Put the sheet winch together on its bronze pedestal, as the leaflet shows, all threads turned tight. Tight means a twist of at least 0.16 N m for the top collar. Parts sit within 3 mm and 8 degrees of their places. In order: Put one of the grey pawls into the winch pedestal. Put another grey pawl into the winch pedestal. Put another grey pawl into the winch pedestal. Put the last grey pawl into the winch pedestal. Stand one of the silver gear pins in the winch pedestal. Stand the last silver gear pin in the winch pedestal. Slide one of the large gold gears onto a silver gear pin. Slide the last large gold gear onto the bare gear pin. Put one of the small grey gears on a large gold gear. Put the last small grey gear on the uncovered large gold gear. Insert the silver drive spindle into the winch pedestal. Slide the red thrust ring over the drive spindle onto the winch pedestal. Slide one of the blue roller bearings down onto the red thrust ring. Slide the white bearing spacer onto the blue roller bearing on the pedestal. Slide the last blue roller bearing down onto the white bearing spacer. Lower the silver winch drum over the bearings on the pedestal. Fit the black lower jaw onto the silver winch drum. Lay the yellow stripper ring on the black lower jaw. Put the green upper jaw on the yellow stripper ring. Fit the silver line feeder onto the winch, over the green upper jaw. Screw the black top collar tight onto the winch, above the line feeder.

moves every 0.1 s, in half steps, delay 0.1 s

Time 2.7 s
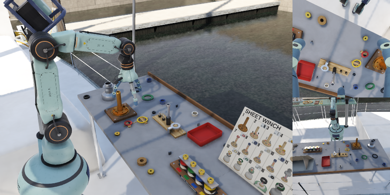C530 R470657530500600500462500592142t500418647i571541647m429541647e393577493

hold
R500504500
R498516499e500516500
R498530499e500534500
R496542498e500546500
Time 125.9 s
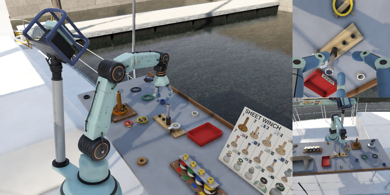C530 R512694586500600498565501576050t500467646i528516646m471516647e452620525

R529504465
R515502483
R504500495
hold
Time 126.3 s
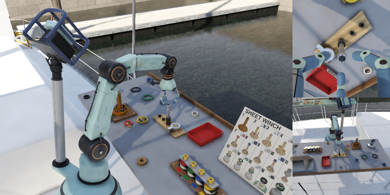C530 R521695576500600501566500576050t500467646i528516646m471516647e453620522

hold
R500516504498500499500t500504500i496498500m505498500
R501530507
R500532504t500504500m505497500
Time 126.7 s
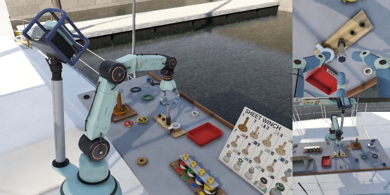C530 R522697576500600500566500576046t500469646i526515646m473516647e453620523

R499526502t500501500m502499499
R500514500t500505499i494497498m506496498
R500506500t500501500i498499500m503498500
Rt500505499i494496498m507496498
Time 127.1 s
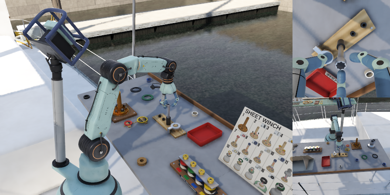C530 R522701576500600500566500576035t500473646i522513645m479513646e454621524

Rt500501500i499499500m501499500
Rt500503501i498499501m502499501
Rt500503501m501499502
Rt500504501i498499501m502499501
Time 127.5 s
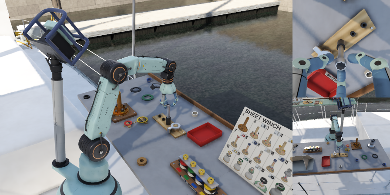C530 R522702576500600500566500576030t500476646i520511646m481511646e454621524

Rt500505500i497498500m504498500
Rt500505500i496498500m505497500
Rt500506500i496498500
Rt500501500i496498501m500500499
